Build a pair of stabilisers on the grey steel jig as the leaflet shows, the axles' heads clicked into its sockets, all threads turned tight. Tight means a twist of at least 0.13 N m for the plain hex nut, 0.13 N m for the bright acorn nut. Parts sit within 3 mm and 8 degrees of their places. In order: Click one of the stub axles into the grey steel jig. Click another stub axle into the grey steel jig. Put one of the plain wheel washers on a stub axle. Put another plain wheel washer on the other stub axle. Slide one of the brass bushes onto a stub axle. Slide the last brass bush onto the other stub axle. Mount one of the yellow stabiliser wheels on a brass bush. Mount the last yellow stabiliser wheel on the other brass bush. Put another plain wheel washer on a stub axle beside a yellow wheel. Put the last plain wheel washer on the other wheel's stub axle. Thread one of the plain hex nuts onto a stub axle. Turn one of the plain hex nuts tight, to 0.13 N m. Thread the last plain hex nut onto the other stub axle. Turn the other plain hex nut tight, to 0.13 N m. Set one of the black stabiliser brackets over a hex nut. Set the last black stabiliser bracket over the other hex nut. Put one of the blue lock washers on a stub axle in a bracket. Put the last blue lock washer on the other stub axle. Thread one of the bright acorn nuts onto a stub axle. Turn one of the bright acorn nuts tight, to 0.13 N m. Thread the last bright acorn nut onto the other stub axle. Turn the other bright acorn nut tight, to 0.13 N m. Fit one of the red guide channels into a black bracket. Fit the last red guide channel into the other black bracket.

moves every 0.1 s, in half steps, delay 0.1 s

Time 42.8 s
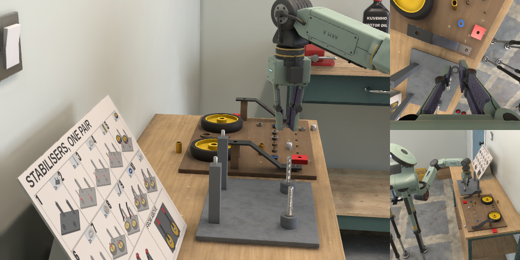C518 R551600583499600500597500523017e614564525

R493506400
R496518425
R498518457
R498512487
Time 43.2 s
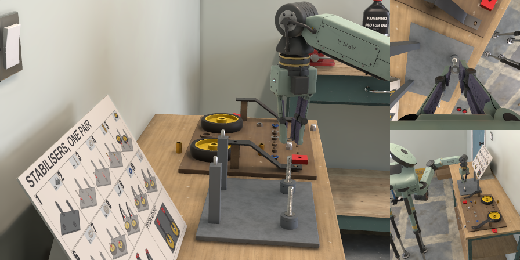C518 R550602564500600500597500523017e623567518

R498506499
hold
hold
hold
hold
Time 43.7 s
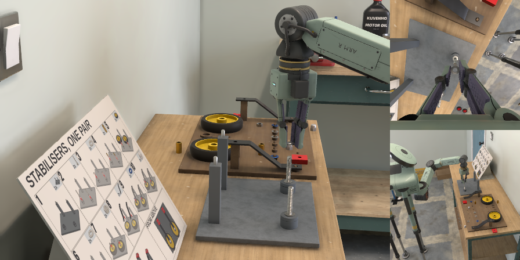C518 R550603563500600500597500523017e623568517

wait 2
R500514500501500498500
R502528501
R500532500
R500528500
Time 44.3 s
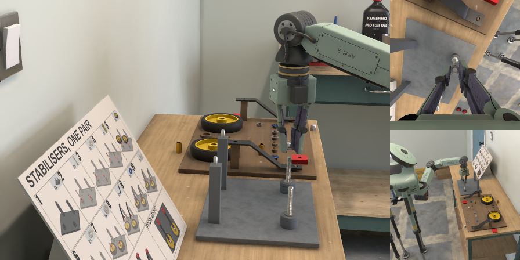C518 R550607564501600500597500523017e623570517

R500522500
R500516500
hold
hold
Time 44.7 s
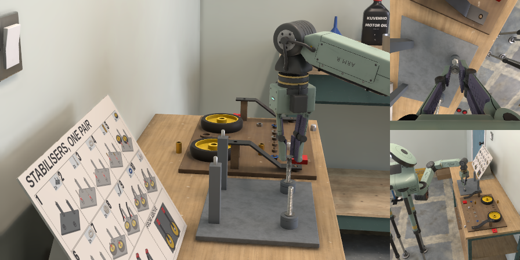C518 R550611563500600500597500523018e623572516

hold
R500512500
R500524500e509496496
R500534500e514488497
R500536500e509496496
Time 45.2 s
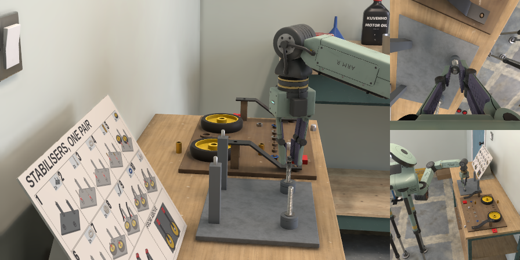C518 R550614563501600500597499523017e624572516

R500540500e503510495
R500540500
R500528500
R500514500
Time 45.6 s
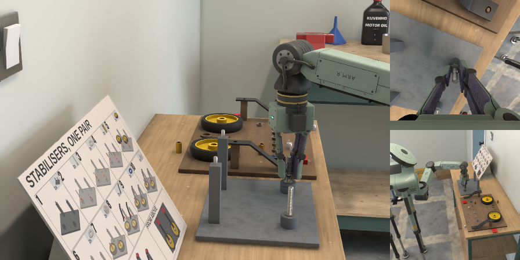C518 R550622563501600500597499523017e625573515

hold
hold
hold
R499500502500500500510
hold
